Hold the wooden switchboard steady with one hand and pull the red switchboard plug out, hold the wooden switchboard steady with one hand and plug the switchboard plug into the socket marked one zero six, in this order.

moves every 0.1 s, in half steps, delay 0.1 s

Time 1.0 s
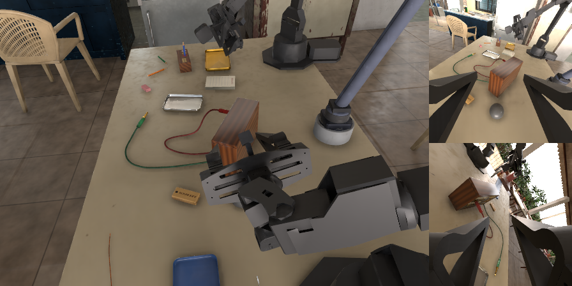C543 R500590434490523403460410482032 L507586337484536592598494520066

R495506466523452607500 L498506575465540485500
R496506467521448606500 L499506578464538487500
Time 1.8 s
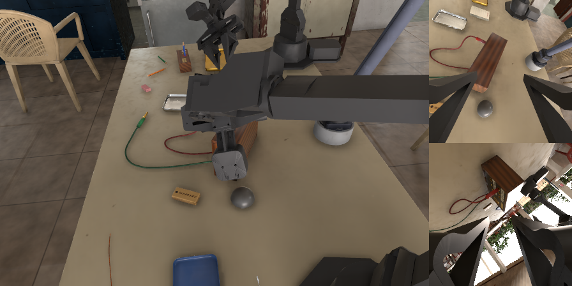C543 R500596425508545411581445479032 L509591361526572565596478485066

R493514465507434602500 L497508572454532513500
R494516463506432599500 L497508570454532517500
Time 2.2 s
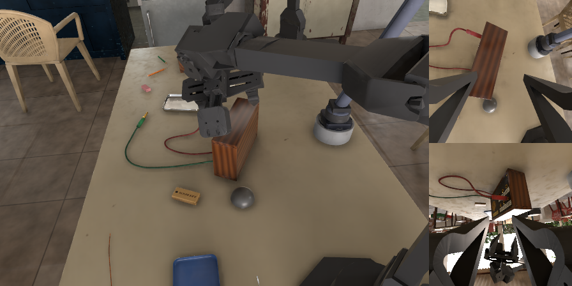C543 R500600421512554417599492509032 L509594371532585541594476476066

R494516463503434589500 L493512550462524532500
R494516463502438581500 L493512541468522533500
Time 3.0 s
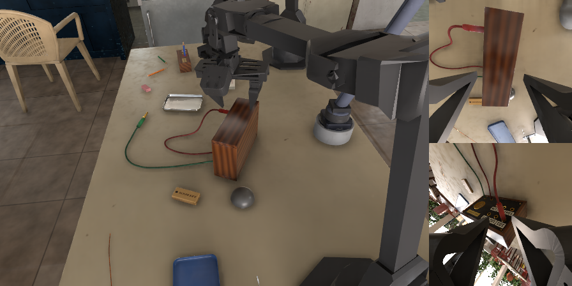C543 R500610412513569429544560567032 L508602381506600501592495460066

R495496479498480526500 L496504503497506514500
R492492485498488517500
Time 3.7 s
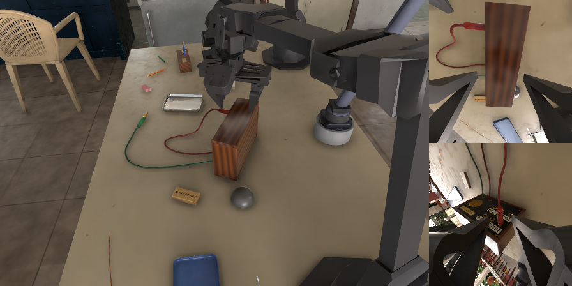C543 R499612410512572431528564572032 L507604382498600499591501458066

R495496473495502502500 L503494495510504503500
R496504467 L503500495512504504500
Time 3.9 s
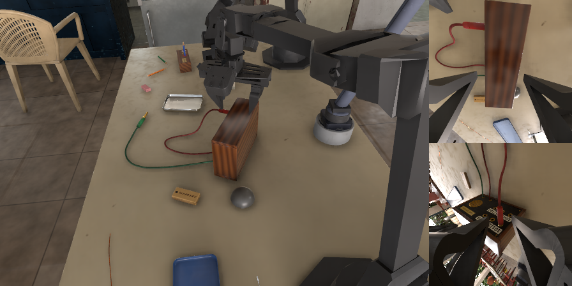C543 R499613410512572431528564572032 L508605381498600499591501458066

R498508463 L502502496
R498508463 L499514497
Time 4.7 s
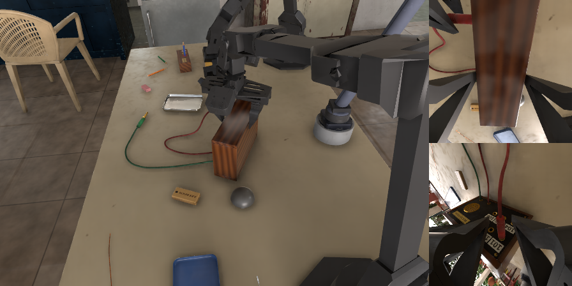C543 R500619403512572431529564571032 L508614381498600501589502455066

L497516501
hold
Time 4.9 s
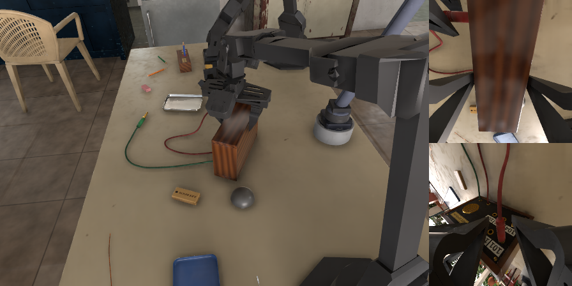C543 R500621402512572431529564571032 L508616381498600501589502455066

hold
hold
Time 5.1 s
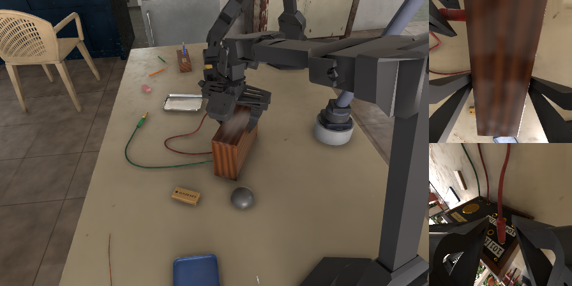C543 R500621402512571431529564571032 L508617381498600501589502455066

hold
R496482489494502504468 L496496503502500501460
L496496503502500501460
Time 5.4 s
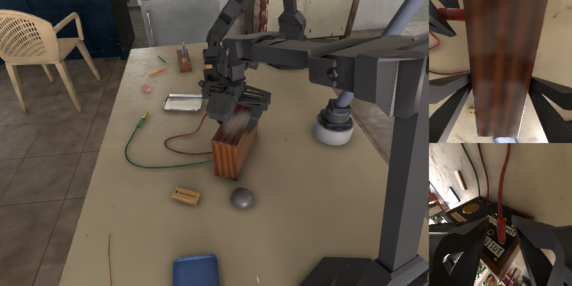C543 R500621402512571431529564571032 L508617381498600501589502455066

L496496503502500501460
R499486493497500501500 L496494503504500502460
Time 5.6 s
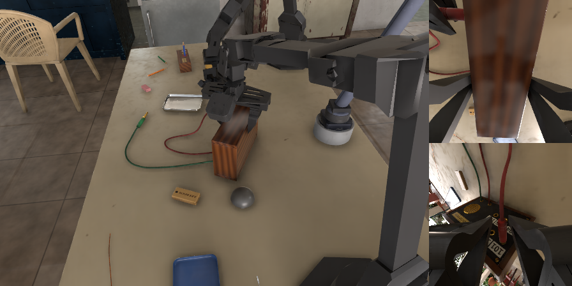C543 R499620401511571430529565571019 L508617381498600501589502455058

L498494504504500502490
L498494504504502502490
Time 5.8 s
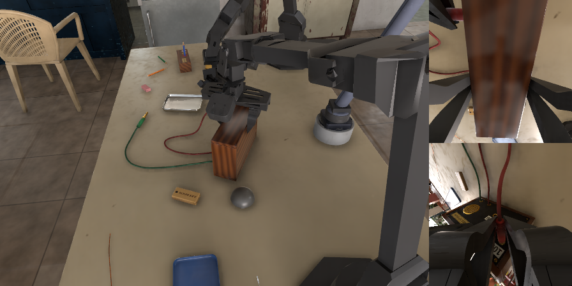C543 R499621402511571431528565571008 L508617380498600501590502456058

L498494504504502502490
hold
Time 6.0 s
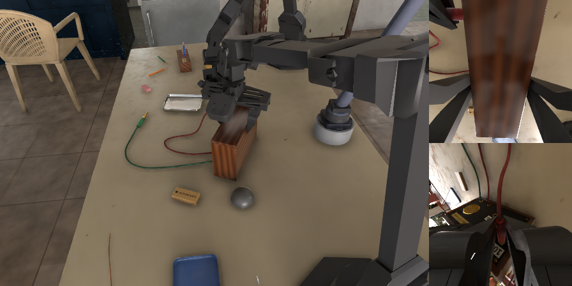C543 R499621402511571431529565571008 L508617380498600501590502456058

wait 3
R491486496496502503500 L504506500500502500500
R481488502496506503500 L511516496497504496500
R461486512496510504500 L521526493494510495500
R437484522496514507500 L531532491490514493500
R417482537496520507500 L542534492488520492500
R397480549496524507500 L548536493487524491500
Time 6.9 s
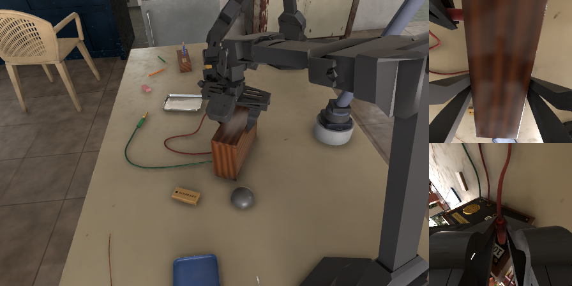C543 R499621402511571430528565571008 L508617380498600501590502456058

R383480560496526507500 L552536495487526491500
R373480566
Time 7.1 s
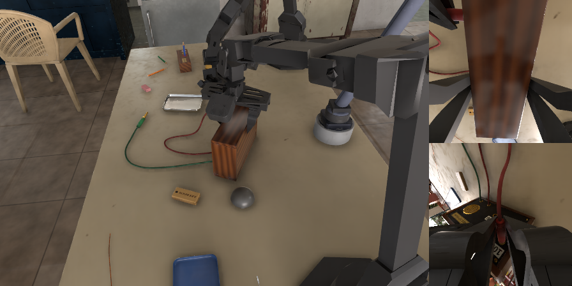C543 R499621402511571430529565571008 L508617380498600501590502456058

R376480565 L546534494488524492500
R382480562 L539534493488520492500
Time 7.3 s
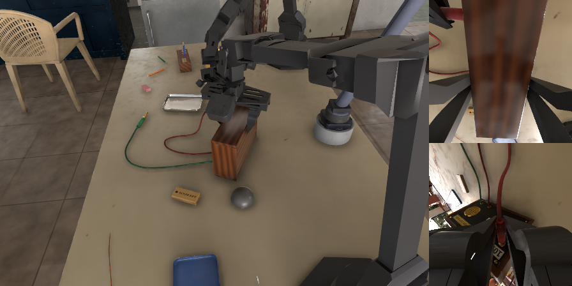C543 R498621402510571430529565570008 L508617380498600501590502456058

R401480551497520505500 L529532492489516495500
R428480531496512504500 L520530492491512496500
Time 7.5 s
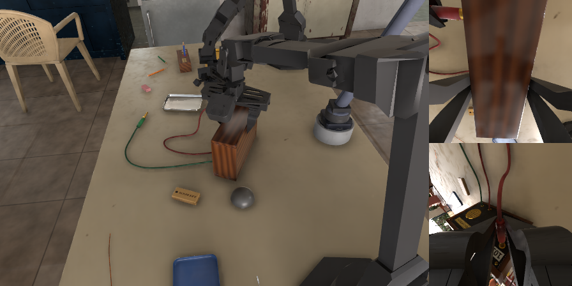C543 R495621403510571430530565570008 L508617380498600501590502456058

R443482521496508503500 L513528493492506498500
R457482510496504503500 L505526494492502498500
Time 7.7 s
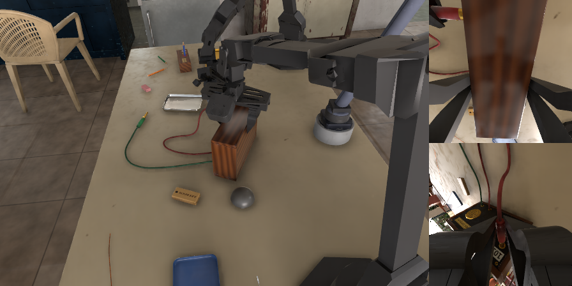C543 R495621403510571430529565570008 L508617380498600501590502456058

R473484500497500501500 L501524494494500499500
R504484482496492500500 L499524493494498499500
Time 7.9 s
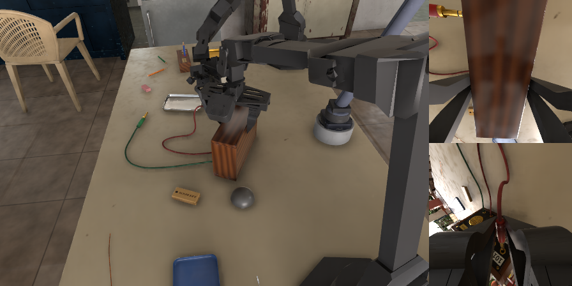C543 R489621406508571430531565569008 L508617380498600501590502456058

R504486484
R490484493496496503500
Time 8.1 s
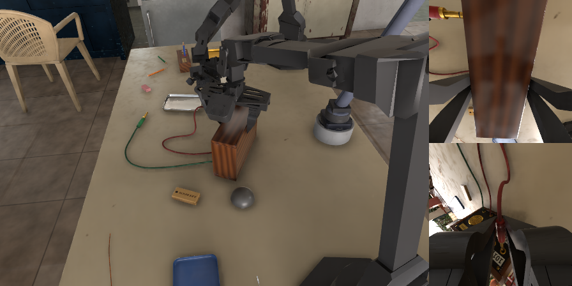C543 R491621405510571430530565570008 L508617380498600501590502456058

R483484498
R482482500
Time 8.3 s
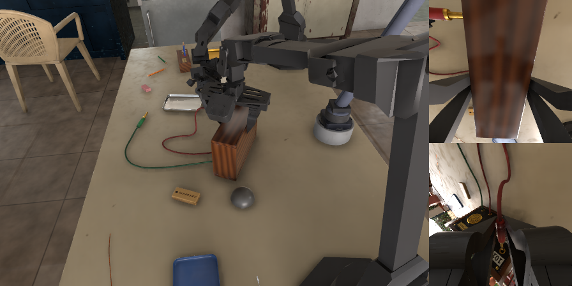C543 R491621405511571430529565570008 L508617380498600501590502456058

hold
hold
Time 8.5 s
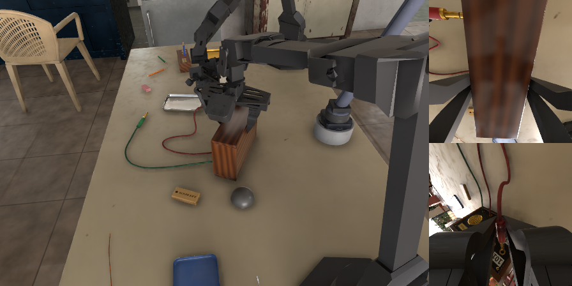C543 R490621405511571430529565570008 L508617380498600501590502456058

hold
R482490487
R475498479496498503500
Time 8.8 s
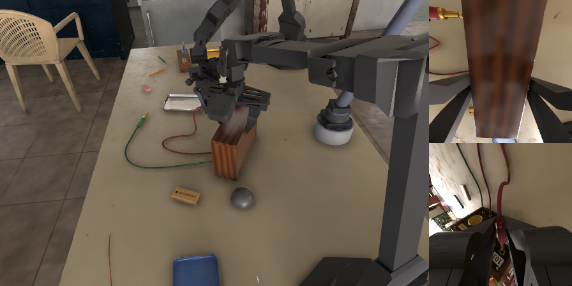C543 R490621406511571430529565570008 L508617380498600501590502456058

R470506470
R471510463497498501500
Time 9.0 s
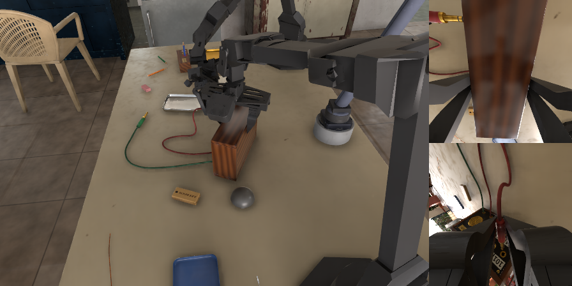C543 R489622404511571430529565570008 L508617380498600501590502456058

R473510460497498501500
R479510456
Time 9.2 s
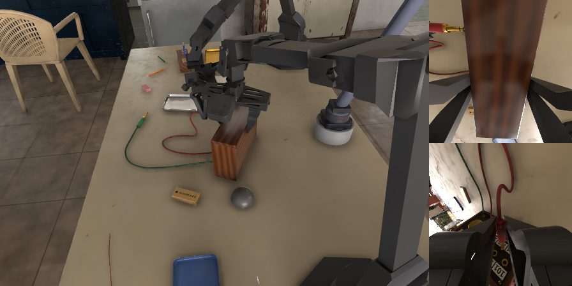C543 R487624402512571430529565571008 L508617380498600501590502456058

R484508456497496501500
R487506458
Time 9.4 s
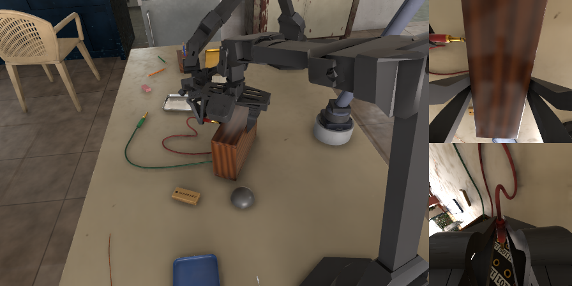C543 R485626400512571431529564571008 L508617380498600501590502456058

R489504463496498503500
R491498469
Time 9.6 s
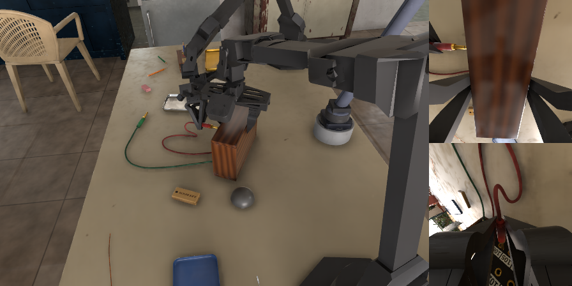C543 R484629397513571431528564571008 L508617380498600501590502456058

R497482474
R504468479494502504500
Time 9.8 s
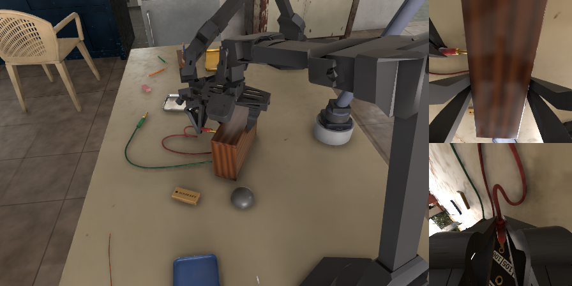C543 R483630395514571431528564571008 L508617380498600501590502456058

R506464483
R505464485
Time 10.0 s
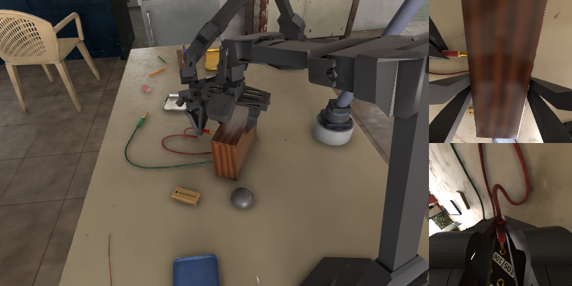C543 R484630394514571431528564571008 L508617380498600501590502456058

hold
hold
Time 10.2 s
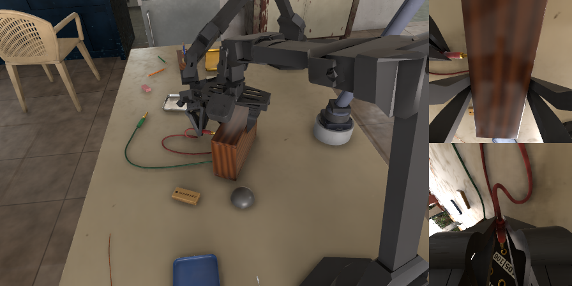C543 R484630393513571431528564571008 L508617380498600501590502456058

hold
R499464493
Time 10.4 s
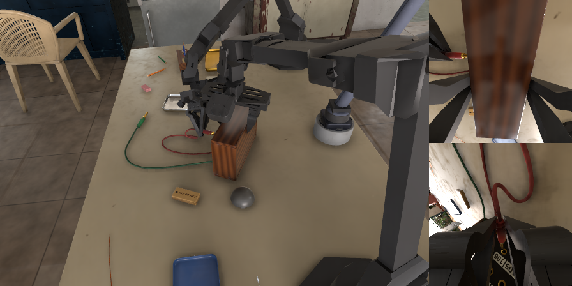C543 R485630393513571431528564571008 L508617380498600501590502456058

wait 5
R504464493493500505500
R506464492
R508464493
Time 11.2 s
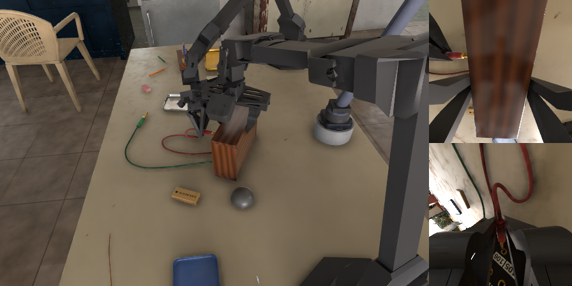C543 R485631393513571431529564571008 L508617380498600501590502456058

R509460491
R507456490
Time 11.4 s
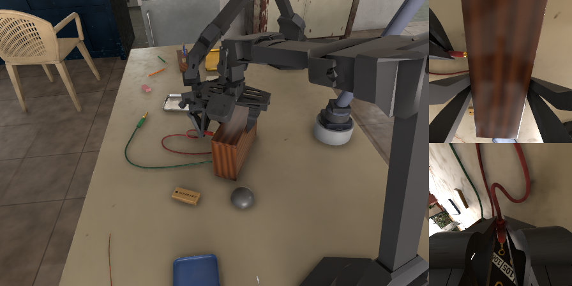C543 R486632393514571431528564571008 L508617380498600501590502456058

R508456488 L497522492
R512456484491500504500 L495522493
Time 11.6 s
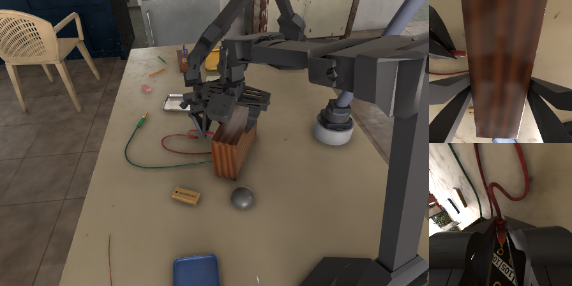C543 R487632393514571431528564571008 L508617380498600501590502456058

R521456481491498504500 L493522492496496500500
R527456478492496503500 L489520490
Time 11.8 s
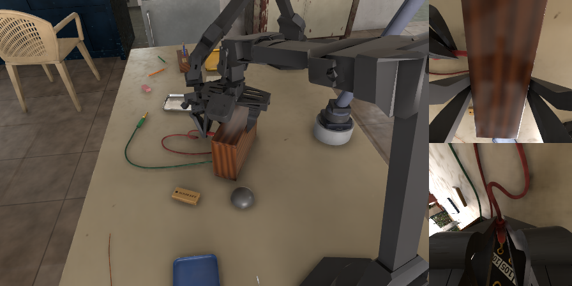C543 R487632393514571431528564571008 L508617380498600501590502456058

R539456470494492504500 L485520490496494500500
R554456464494490504500 L481520488
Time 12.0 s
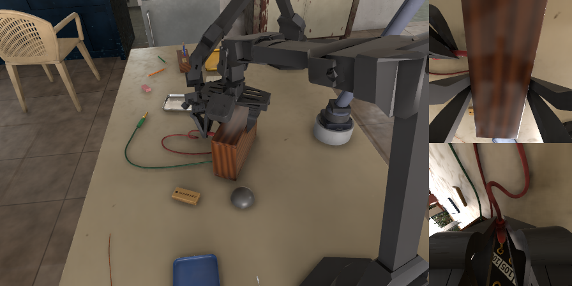C543 R487632393513570430529565571008 L508617380498600501590502456058

R567456460494488504500 L478520487496492500500
R571456457
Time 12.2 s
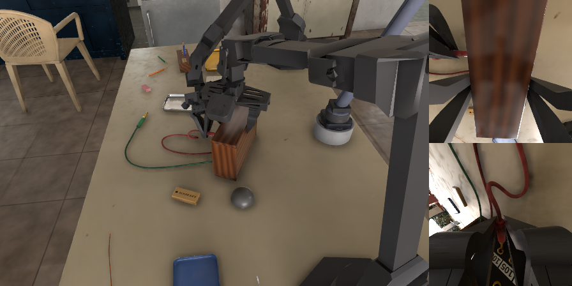C543 R487632393513570430529565571008 L508617380498600501590502456058

hold
hold
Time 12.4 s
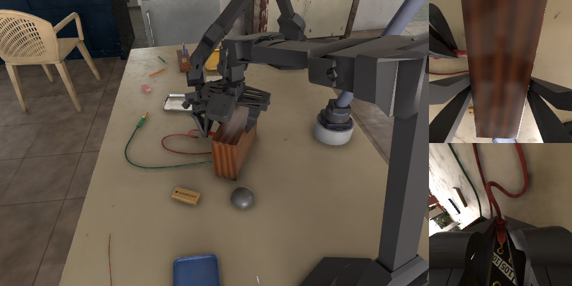C543 R487632393512571430530564570008 L508617380498600501590502456058

R535462475494492504500 L494522486494496499500
R504466491494498504500 L507526486491500496500
R492478498496500504500 L512526486
R484486501
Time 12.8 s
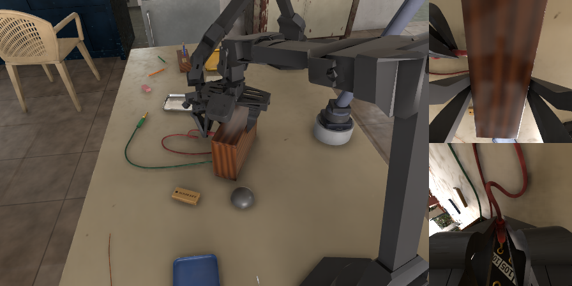C543 R487632393512571430530564570008 L508617380498600501590502456058

R476484499497498501500
R469478500496498498500
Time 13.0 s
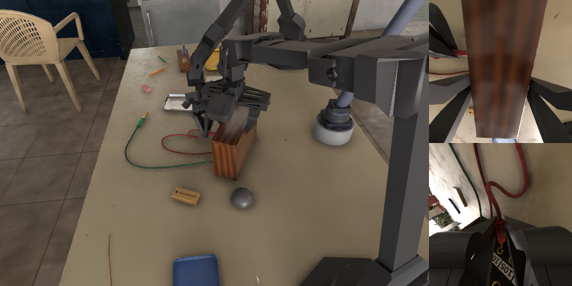C543 R487632393512571430529565570008 L508617380498600501590502456058

R471474499
hold
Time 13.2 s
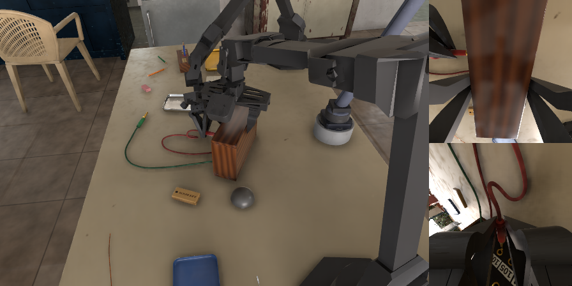C543 R486632393513571430529565571008 L508617380498600501590502456058

R492468494496500504500
R505462489
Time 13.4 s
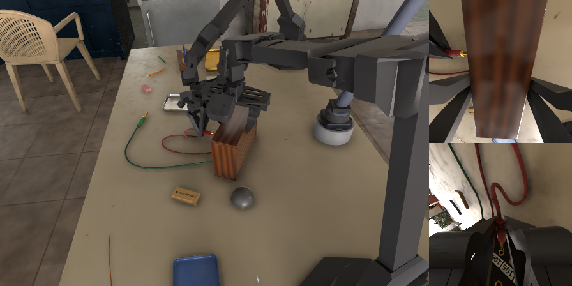C543 R484631394514570430529565571008 L508617380498600501590502456058

R511460487494500504500
R512460486
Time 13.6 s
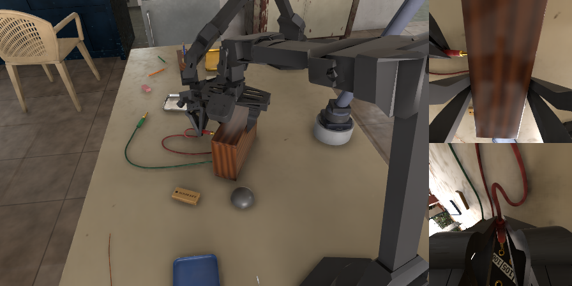C543 R484631394514570430529564571008 L508617380498600501590502456058

R509458487493502505500
hold
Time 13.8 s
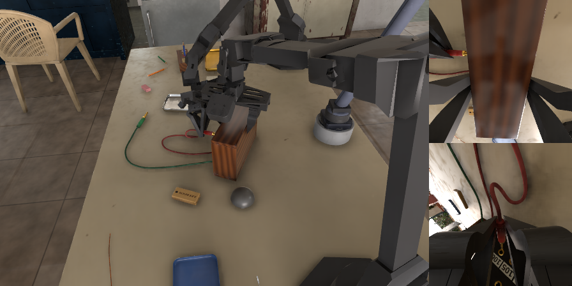C543 R485632394514571431529564571008 L508617380498600501590502456058

hold
R497454492
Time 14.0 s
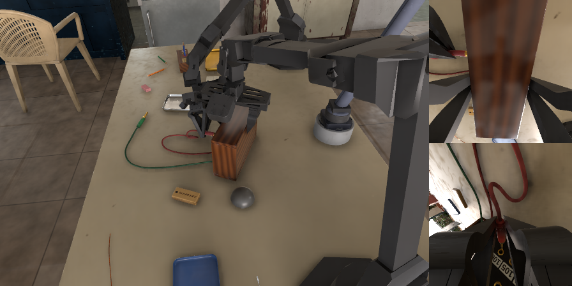C543 R486632393514571430529564571008 L508617380498600501590502456058

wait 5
R496452491
R496450491
R496448491492500507500
R496446489
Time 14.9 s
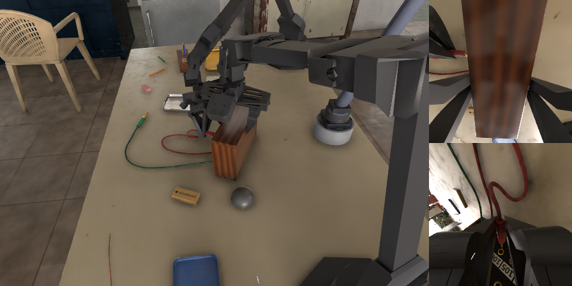C543 R486632393514571430530564571008 L508617380498600501590502456058

hold
hold
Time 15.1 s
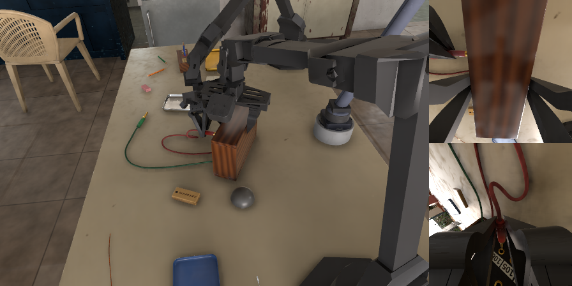C543 R486631393513570430529564571008 L508617380498600501590502456058

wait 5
R498450490492500507500
R499448488
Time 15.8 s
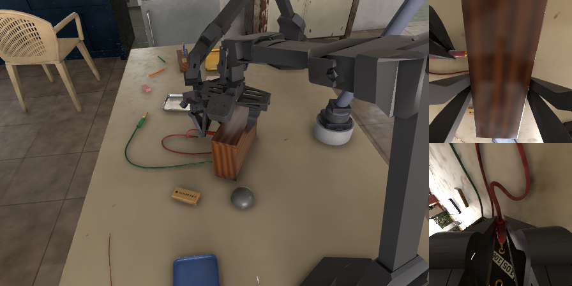C543 R486631393513570430529564571008 L508617380498600501590502456058

R500448487
R502450487
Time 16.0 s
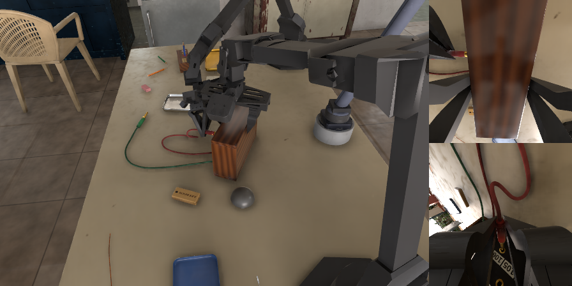C543 R486631393513570430529565570008 L508617380498600501590502456058

R502452487
R504452488
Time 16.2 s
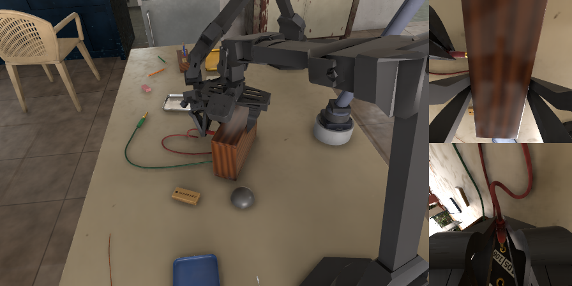C543 R487630393513570430529565570008 L508617380498600501590502456058

R509454487493498505500 L504526487
R518456482 L498526486493498496500
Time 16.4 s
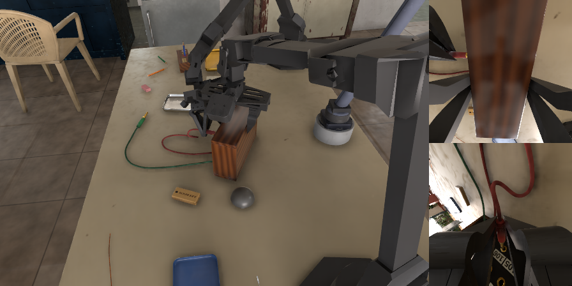C543 R487630392513570430529565570008 L508617380498600501590502456058

R527456478493496505500 L494524486492496498500
R539456470494492504500 L487522485494494499500
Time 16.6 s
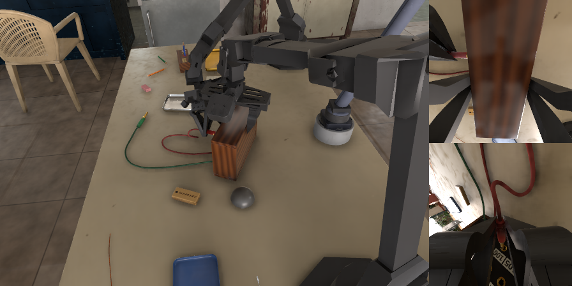C543 R487630392513570430528565570008 L508617380498600501590502456058

R552454463492490503500 L482522487
R556454463492490503500 L479520488495492502500
